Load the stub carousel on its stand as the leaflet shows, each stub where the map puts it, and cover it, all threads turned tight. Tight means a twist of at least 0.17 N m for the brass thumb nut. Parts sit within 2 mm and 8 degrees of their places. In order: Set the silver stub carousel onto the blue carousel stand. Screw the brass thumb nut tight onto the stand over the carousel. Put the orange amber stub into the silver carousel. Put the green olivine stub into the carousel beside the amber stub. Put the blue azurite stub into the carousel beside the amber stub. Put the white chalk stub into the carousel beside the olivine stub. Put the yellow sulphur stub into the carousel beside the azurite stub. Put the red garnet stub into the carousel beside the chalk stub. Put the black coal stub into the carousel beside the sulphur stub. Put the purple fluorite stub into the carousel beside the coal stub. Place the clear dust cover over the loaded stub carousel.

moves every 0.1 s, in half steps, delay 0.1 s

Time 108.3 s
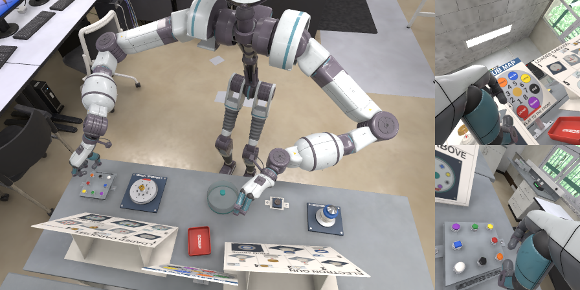C554 R346766411496600497424495435012t524535633i526581635m509554593e364694544 L516735346457566438538575554015t524466633i526417636m509446593e658713428

R500512498 L498504498498500500500
hold
hold
hold
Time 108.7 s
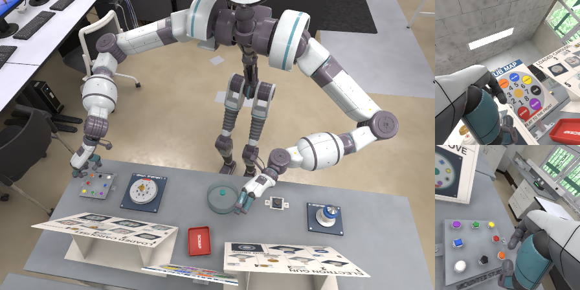C554 R346768410496600497424495435012t524535633i526581635m509554593e365695544 L516735346456565437537576553015t524466633i526417636m509446593e659714430

hold
hold
hold
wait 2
R501510492498500500500 L500500500
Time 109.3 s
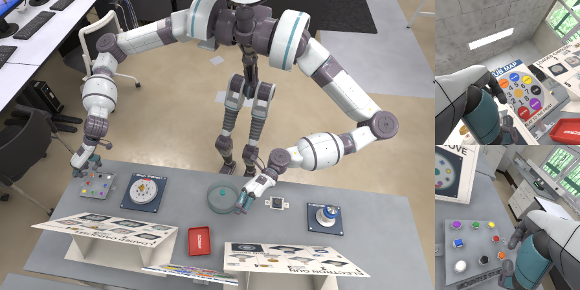C554 R346767410496600497424495435012t524535633i526581635m509554593e365695544 L516735346457565437537576553015t524466633i526417636m509446593e659714430

R502520486
R502528488498500502500
R501528492e502508490
R500522498
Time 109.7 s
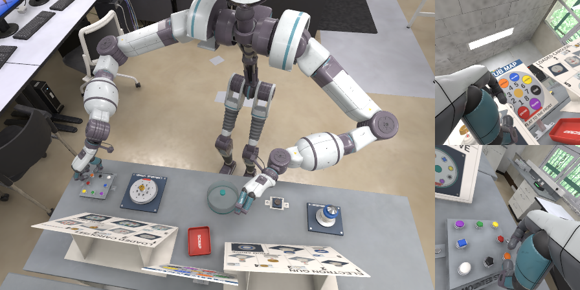C554 R347772408495600496424494435012t524535633i526581635m509554593e365697542 L516735346457565437537576553015t524466633i526417636m509446593e659714430

R500512500
hold
hold
Rt500500501i500499500
Rt500504501i500496501
